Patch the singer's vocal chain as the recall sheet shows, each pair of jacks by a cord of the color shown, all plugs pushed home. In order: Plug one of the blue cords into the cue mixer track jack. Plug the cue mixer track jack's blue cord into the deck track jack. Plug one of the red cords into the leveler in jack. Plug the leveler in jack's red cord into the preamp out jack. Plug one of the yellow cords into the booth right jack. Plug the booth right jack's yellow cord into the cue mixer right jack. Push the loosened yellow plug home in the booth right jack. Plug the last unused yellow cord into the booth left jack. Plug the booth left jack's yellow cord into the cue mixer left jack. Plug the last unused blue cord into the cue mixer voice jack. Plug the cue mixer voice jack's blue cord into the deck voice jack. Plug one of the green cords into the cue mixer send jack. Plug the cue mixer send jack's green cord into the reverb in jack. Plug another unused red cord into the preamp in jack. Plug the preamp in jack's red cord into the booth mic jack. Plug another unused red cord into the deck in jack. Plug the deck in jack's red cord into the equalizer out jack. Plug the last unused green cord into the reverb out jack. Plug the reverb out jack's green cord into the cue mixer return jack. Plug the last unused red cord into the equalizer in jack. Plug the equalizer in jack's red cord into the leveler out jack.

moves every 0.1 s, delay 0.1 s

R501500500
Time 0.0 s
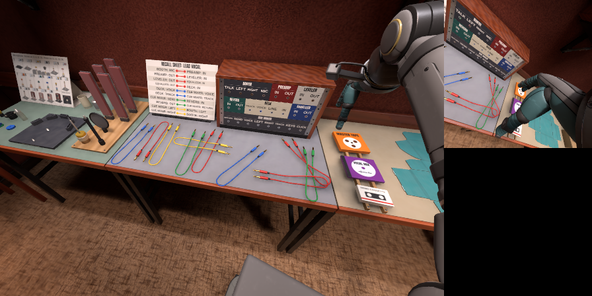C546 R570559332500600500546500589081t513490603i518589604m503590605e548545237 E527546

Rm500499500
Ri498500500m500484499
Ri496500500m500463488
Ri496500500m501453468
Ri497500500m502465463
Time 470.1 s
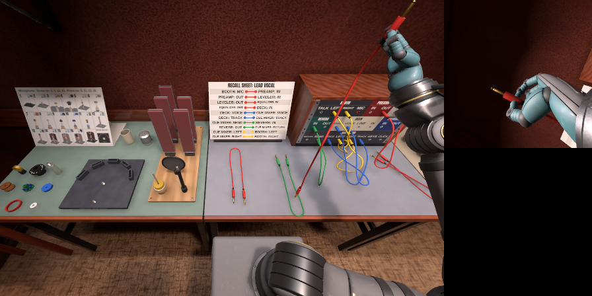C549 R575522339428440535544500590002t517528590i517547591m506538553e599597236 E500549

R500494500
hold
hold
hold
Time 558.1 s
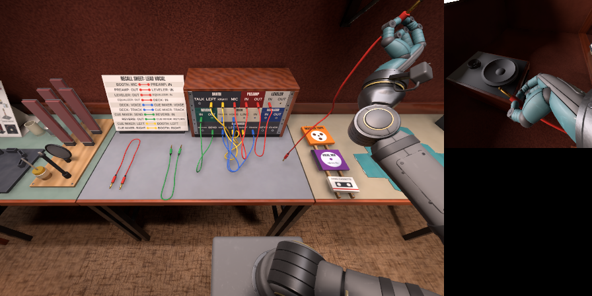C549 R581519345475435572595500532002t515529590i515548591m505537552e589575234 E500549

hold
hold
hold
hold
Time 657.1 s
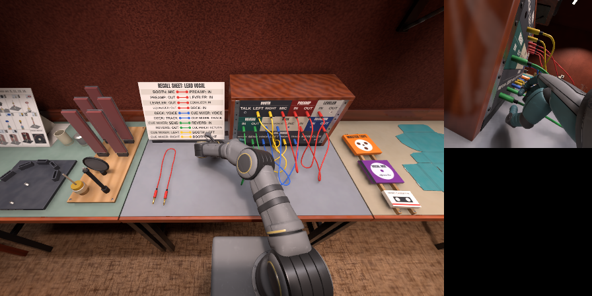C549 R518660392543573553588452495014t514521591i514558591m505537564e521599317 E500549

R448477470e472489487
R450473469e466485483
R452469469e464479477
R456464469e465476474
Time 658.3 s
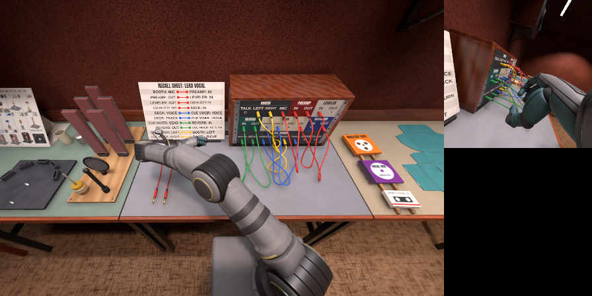C549 R476628364543573553588452495013t514521591i514558591m505536563e494582295 E500549

hold
hold
hold
hold
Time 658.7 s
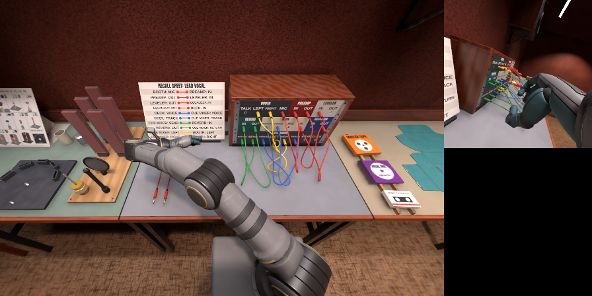C549 R472624361543573553588452495013t514521591i514558591m505536563e492582292 E500549

hold
R501497500
R501493500
R501486500
R501480499
R501477496
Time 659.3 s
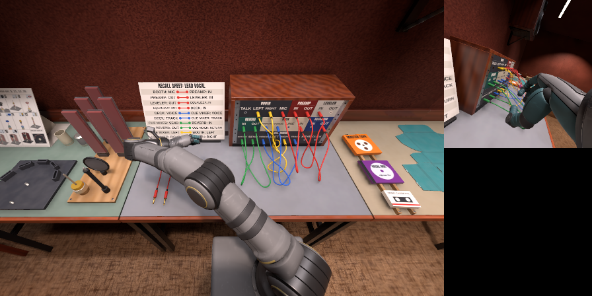C549 R472622361543573553588452495013t514521591i514558591m505536563e492581292 E500549

R501476492e501487489
R501479490e500487488
R501484490
hold
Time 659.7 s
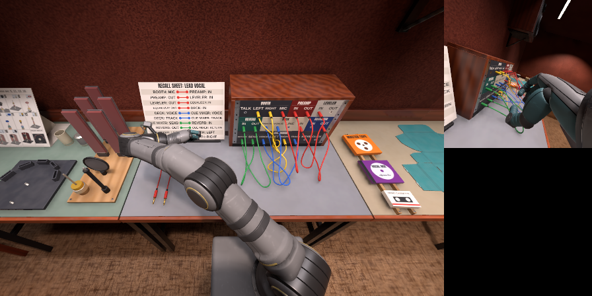C549 R472614359543573553588452495013t514521591i514558591m505536563e492577289 E500549

R502495497
hold
R501499500
hold
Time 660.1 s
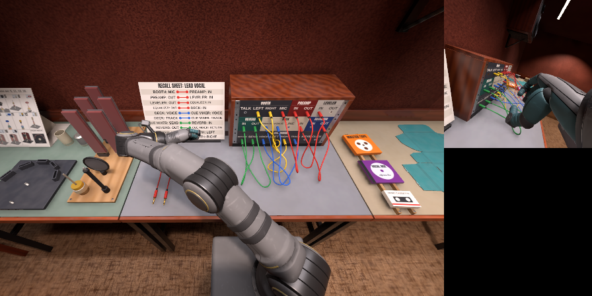C549 R472612357543573553588452495013t514521591i514558591m505536563e493575288 E500549

hold
hold
R502500501
R503499504501499501500
R505499509501498502500
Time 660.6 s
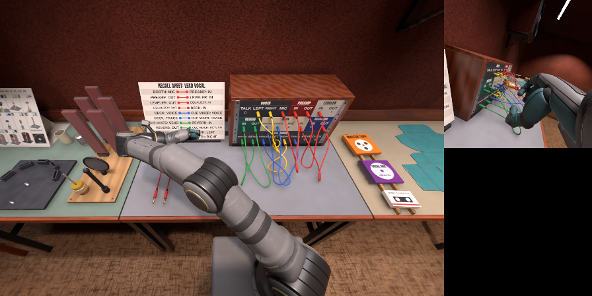C549 R472612357543573553588452495013t514521591i514558591m505536563e493575288 E500549

R507499515503496503500
R510499523504494504500
R513498530505492506500
R517498536505491507500
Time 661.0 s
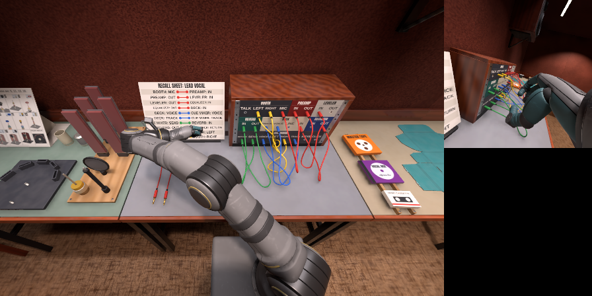C549 R474612362538573557589455497013t514521591i514558591m505536563e494574288 E500549

R520496541506489508500
R522496544507487509500
R524495547508484511500
R526496547508482512500
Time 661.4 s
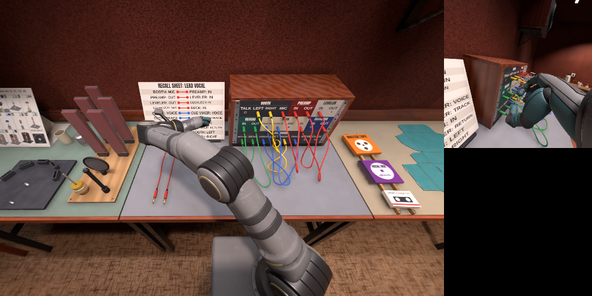C549 R480611376524571566593463506013t514521591i514558591m505536563e500570290 E500549

R528496546507481513500
R530496542506479514500
R530497537505478516500
R530498530503476517500
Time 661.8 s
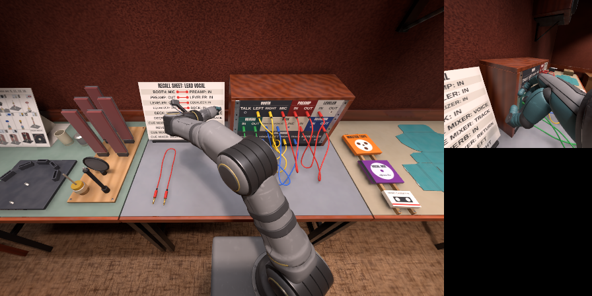C549 R488610391499567574594475523013t514521591i514558591m505536563e509563291 E500549

R526499521501474517500
R517497514500470516500
R500492507500464514500
R479484502501458511500e527487488
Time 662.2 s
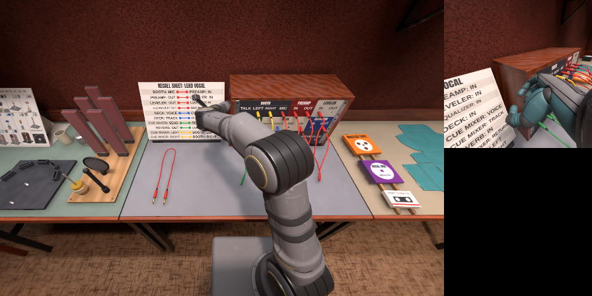C549 R494609398465563570586491550013t514521591i514558591m505536563e521555287 E500549

R460476495502451506500
R450472486502446502500
R447473473502443497500
R444482459501439493500
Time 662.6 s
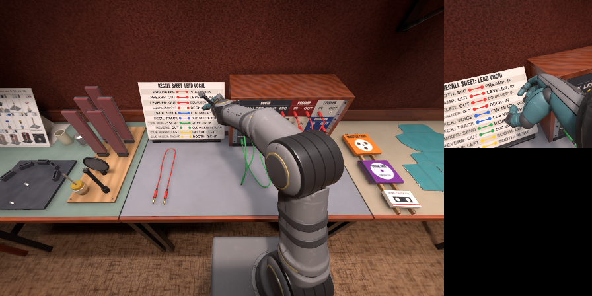C549 R481602396431559542548495587013t514521591i514558591m505536563e528552284 E500549

R428504442500431487500e503508515
R410535430499425483500e494522535
R403559425499426482500e486536550
R410567427501432485500e480546554
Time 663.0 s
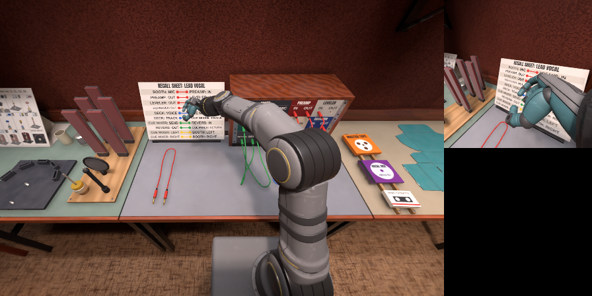C549 R456606376430570485474494596013t514521591i514558591m505536563e529553287 E500549

R425564432502440490500e479552551
R442557439503446494500e479556545
R457551447503453497500e481558539
R471546458503459500500e482559533
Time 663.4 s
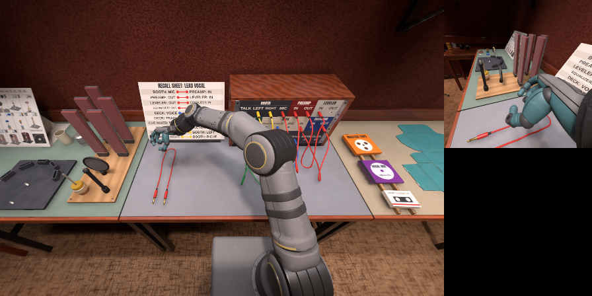C549 R434627352463578449419500558013t514521591i514558591m505536563e523568303 E500549

R482543467503465501500e485558526
R492541477502470502500e486557520
R499540484502476502500e488552515
R504540491501480501500e489550509
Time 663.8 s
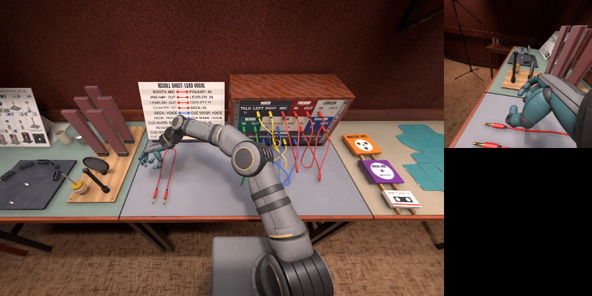C549 R428641341485579441402498522013t514521591i514558591m505536563e518587313 E500549

R508540495500485501500e491545506
R511539497499488500500e491542504
R514537499499491499500e494536502
R515534499499492499500
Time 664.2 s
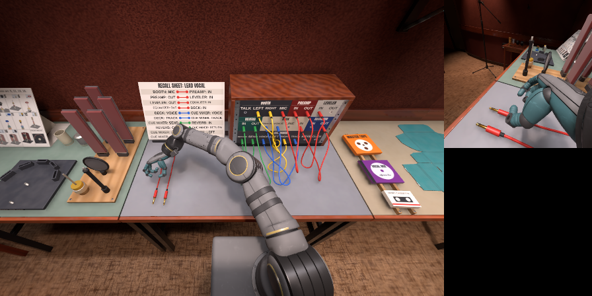C549 R431654339495579439400497505013t514521591i514558591m505536563e515602316 E500549

R514530500499494498500
R513526500499495499500e497524498
R511520500499497498500e498520499
R508514499499498499500
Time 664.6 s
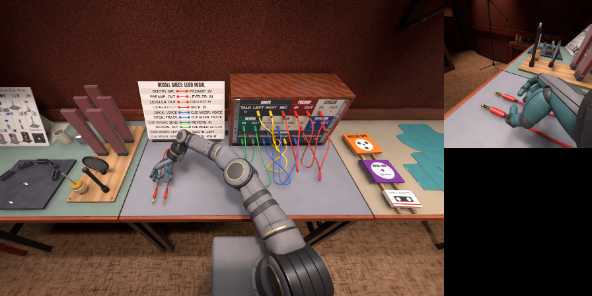C549 R435664339501578438400499497013t514521591i514558591m505536563e513611315 E500549

R506508500
hold
hold
R501499500
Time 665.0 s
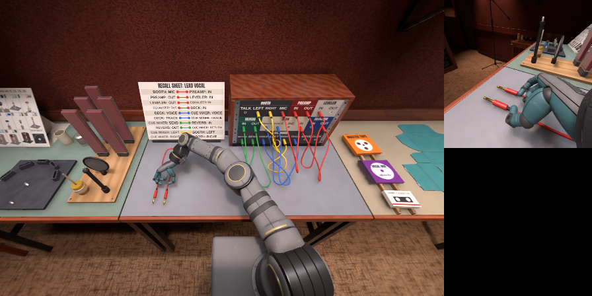C549 R437667339502578437400500496013t514521591i514558591m505536563e513615315 E500549

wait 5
R501501497
R501504494500501500500
R502508488
R502511484500502500500
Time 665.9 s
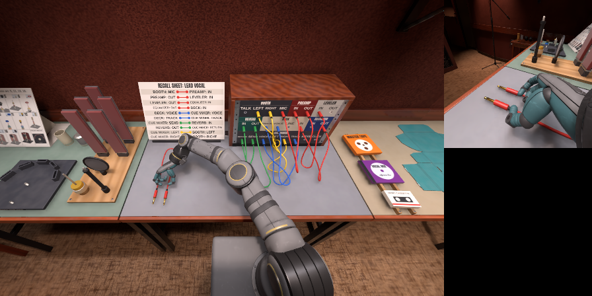C549 R437668338502578437400500497013t514521591i514558591m505536563e514615316 E500549

R503514483500502500500
R503516485500503500500
R502515489
R501512494
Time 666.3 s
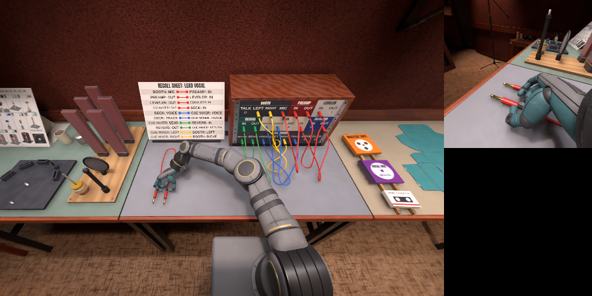C549 R437674332500578437400500500013t514521591i514558591m505536563e521614318 E500549

R501509497
R501506499
hold
Rm500501500
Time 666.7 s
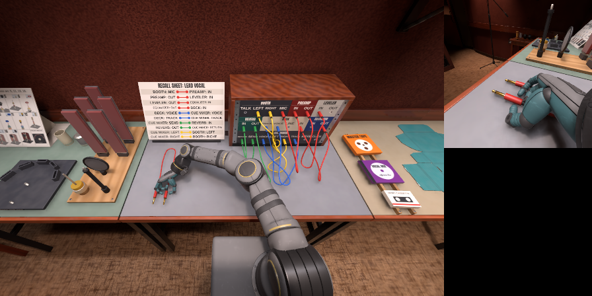C549 R437676332500578437400500500013t514522590i514558591m505536562e521615318 E500549

hold
hold
Rt500499500
Rt500505500i500495500
hold
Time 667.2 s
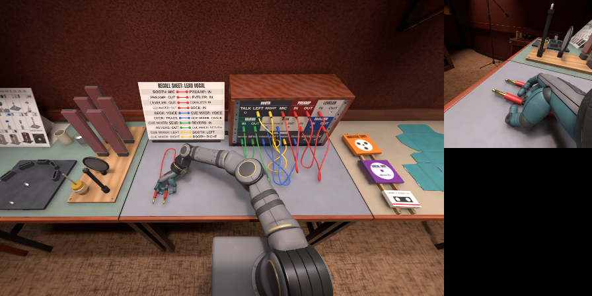C549 R437676332500578437400500500014t514521590i515558591m505537562e521615318 E500549

Rt500504500
Ri501495500
Rt500501500
Rt500502500i501495500
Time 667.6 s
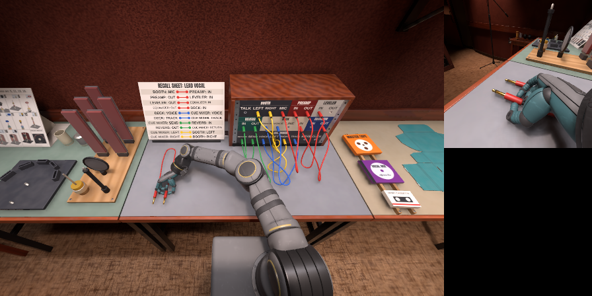C549 R437676332500578437400500500006t515526590i515552591m505537562e521615318 E500549

Rt499503500i500495500
Ri499500500
Rt500502499i501497499
Rt501507497i502492496m500500498
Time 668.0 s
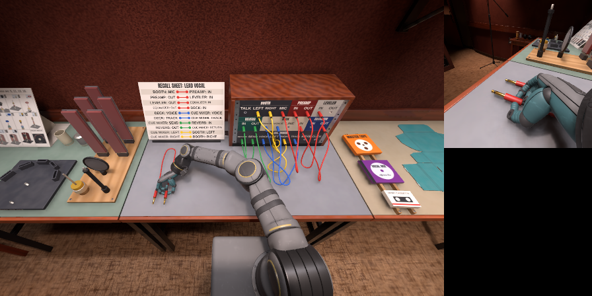C549 R437676332500578437400500500004t515527590i515549592m505537562e521615318 E500549

Rt501510495i502489494m500500497
hold
Rt500511495i501490495m500500497
hold
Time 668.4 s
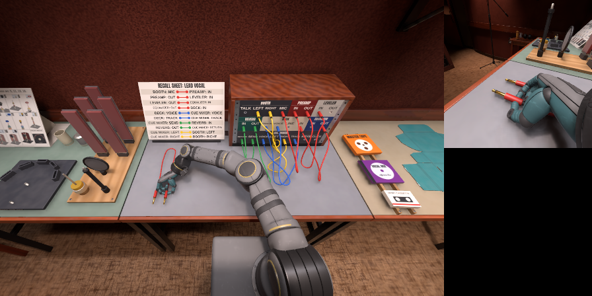C549 R437676332500578437400500500002t515528590i516547591m505537559e521615318 E500549

Rm500500497
hold
hold
Rt501511495m500500498
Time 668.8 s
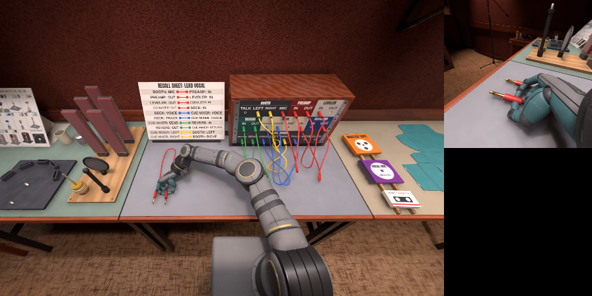C549 R437676332500578437400500500002t515528590i518547591m505537556e521615318 E500549

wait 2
R501497501m500501498
R501493501
R501486502
R503478502499500500500t501508496i499493496
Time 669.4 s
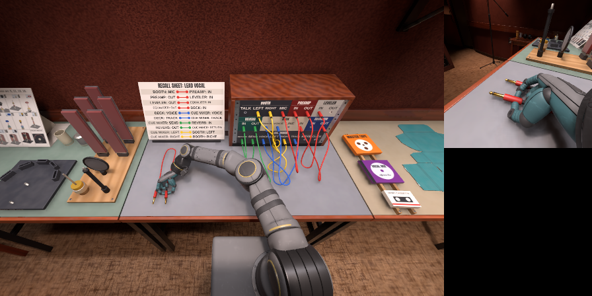C549 R437676332500578437400500500002t515528590i518547592m505538553e522615318 E500549

R506467502497500500500t501505498i498495498
R509457501493501500500
R514447501489503501500
R517441499484505501500
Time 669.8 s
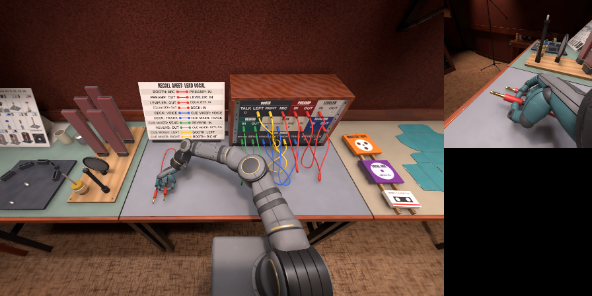C549 R438667332500576435400500500003t514528590i516547592m505538553e524610319 E500549

R520438499481506501500
R521437498477506501500t501507497i502493496
R521437498475507502500t501508496e527489501
R521437498473507503500t501509496i502491495e528493500
